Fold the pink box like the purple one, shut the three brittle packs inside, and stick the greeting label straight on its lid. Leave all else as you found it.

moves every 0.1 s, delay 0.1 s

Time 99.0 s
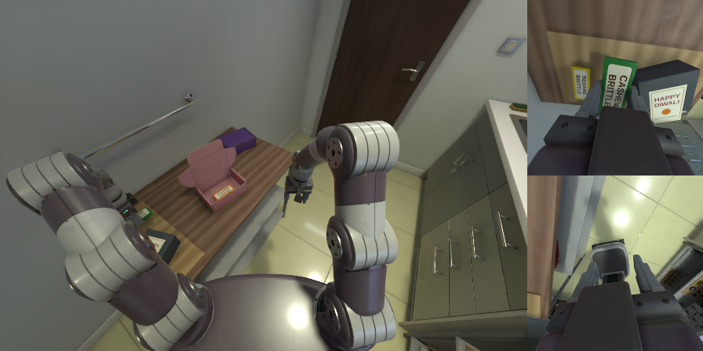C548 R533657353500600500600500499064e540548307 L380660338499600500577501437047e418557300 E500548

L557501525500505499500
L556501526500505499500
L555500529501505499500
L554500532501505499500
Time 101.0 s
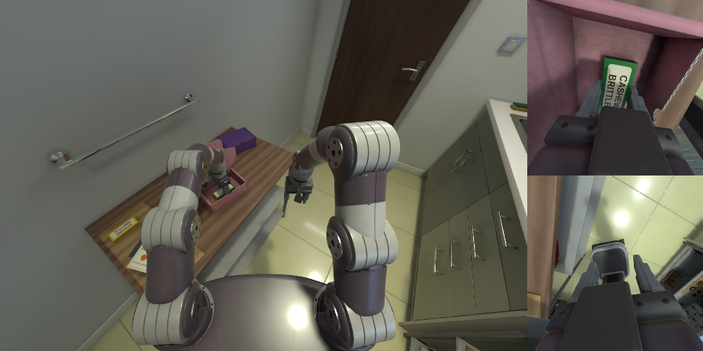C548 R532657353500600500600500499064e540548306 L450683387500600500568500427047e451584331 E500548

hold
hold
hold
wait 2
L500485499
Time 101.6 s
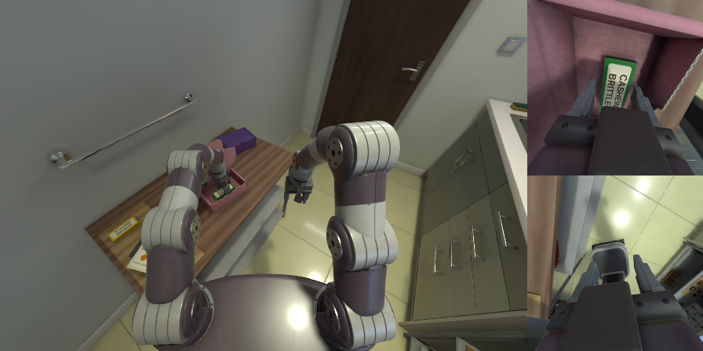C548 R532657353500600500600500499064e540548306 L450683387500600500568500427064e451584331 E500548

L500460499
L494448492
L482453481
L470468470
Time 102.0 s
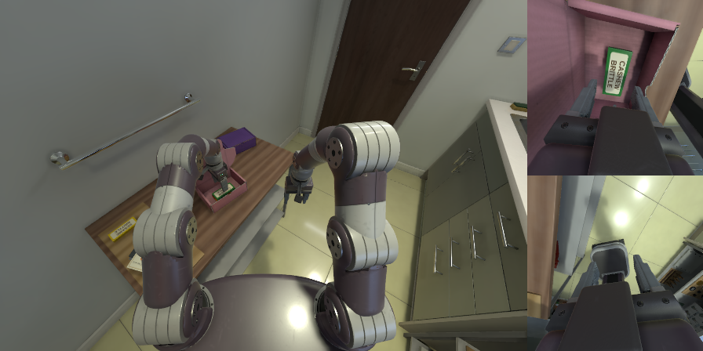C548 R532657353500600500600500499064e540548306 L446665383500600501568500427064e449570324 E500548

L461485462
L456496458
L454499458
L453499459
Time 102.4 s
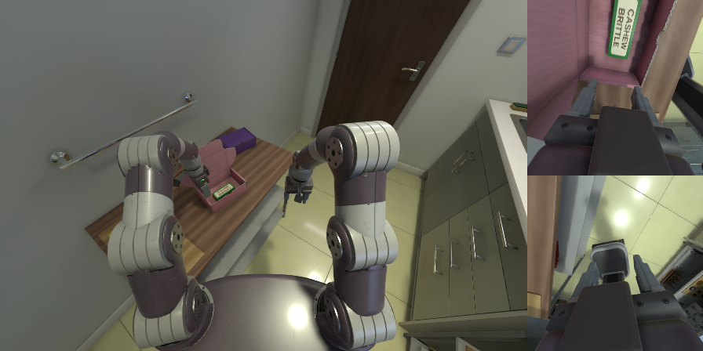C548 R532657353500600500600500499064e540548306 L428661367500600501568500427064e440560314 E500548

L451499462500498501500
L448500466500496502500
L446500470500496502500
L444499474500496502500
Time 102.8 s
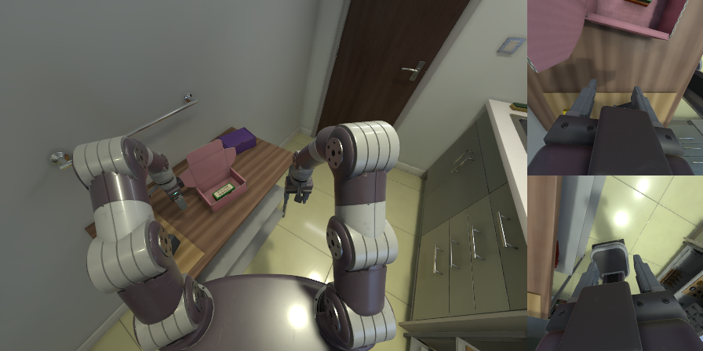C548 R532657353500600500600500499064e540548306 L405661352499600501571501430064e429557306 E500548

L442499478501496502500
L440499482501496502500
L440500484501496502500
L440500485501496503500
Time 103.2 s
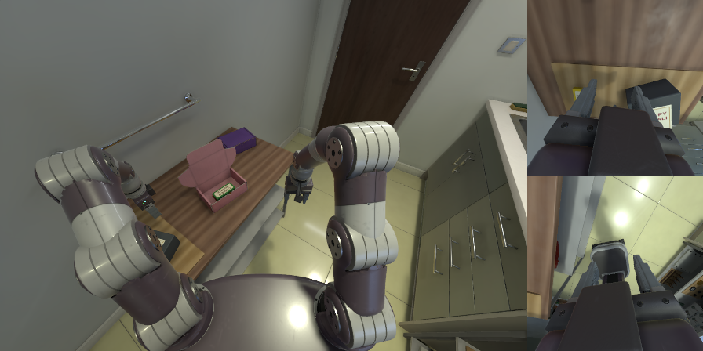C548 R533657353500600500600500499064e540548306 L380661345498600503575503434064e416560302 E500548

L440499485501496503500
L439499485501496502500
L439499485501496502500
L453500487500497502500
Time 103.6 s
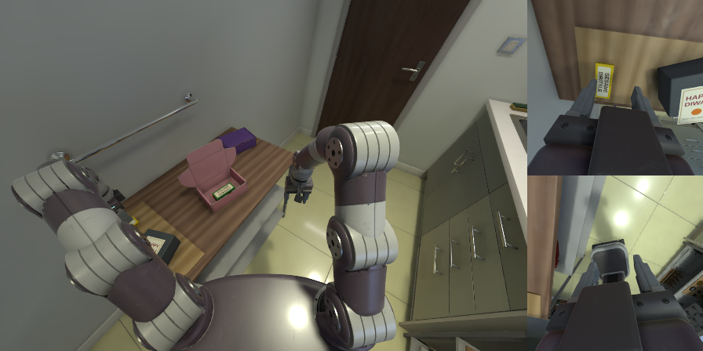C548 R533657353500600500600500499064e541548306 L353661339496600504579506439064e403569299 E500548

L478500493
hold
L501498499
hold
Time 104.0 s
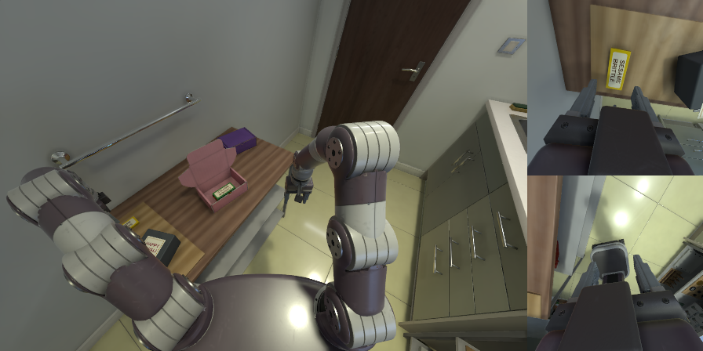C548 R533657353500600500600500499064e541548306 L348661337495600504579506439064e400571298 E500548

hold
hold
hold
L501518499499499498500
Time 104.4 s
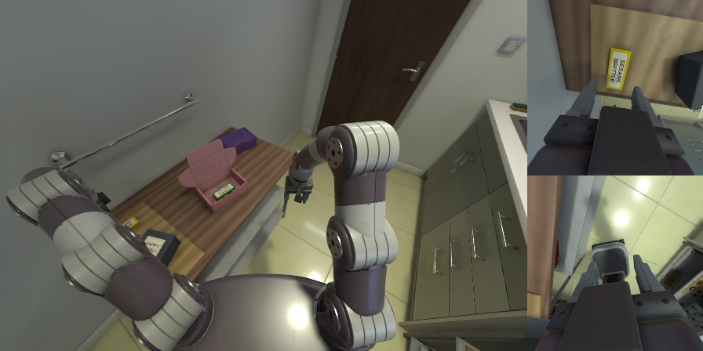C548 R533657353500600500600500499064e541548306 L348662337495600504579506440064e400571298 E500548

L500538499498499496500
L499545500497499496500
L500541500
L502532499
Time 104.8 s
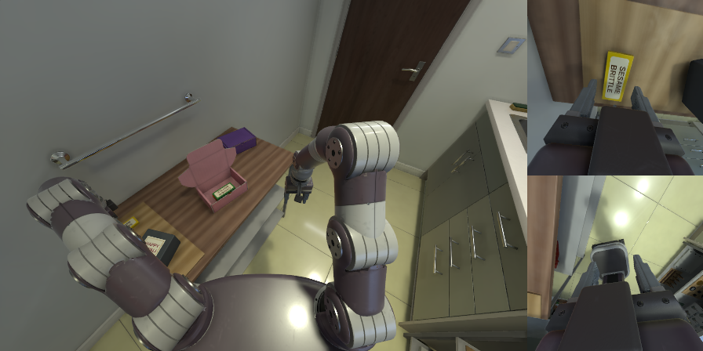C548 R533657353500600500600500499064e541548306 L348679337500600500580500440064e395584302 E500548

L502521499500500500500
L501510499
hold
hold
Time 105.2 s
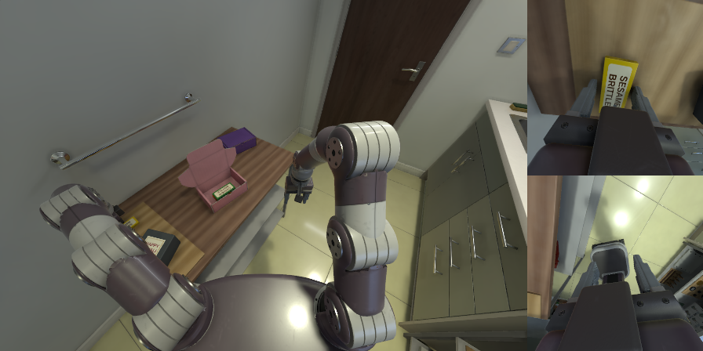C548 R533657353500600500600500499064e541548306 L347686337500600500580499440064e394589303 E500548

L501499499
hold
hold
L501498499500500500481
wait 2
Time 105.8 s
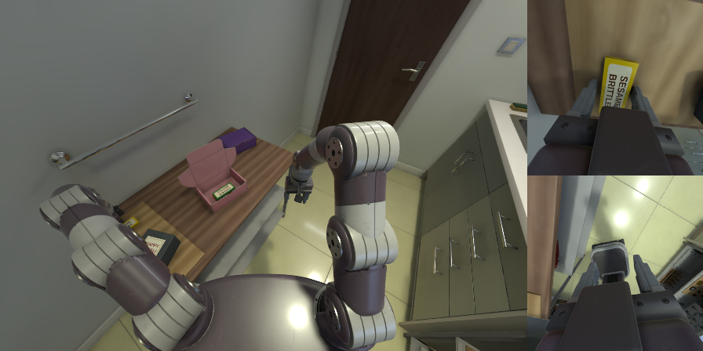C548 R533657353500600500600500499064e541548306 L347686337500600499580499440047e394589303 E500548

hold
hold
L501499499501500500497
L501485499
L501460499500501501500
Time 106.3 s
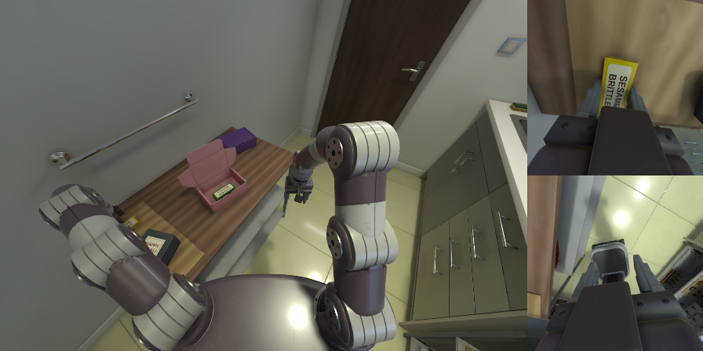C548 R533657353500600500600500499064e541548306 L348684337500600500580500441047e394587303 E500548

L508444501500502501500
L521445503501503501500
L535460507501504500500
L550479511499504499500
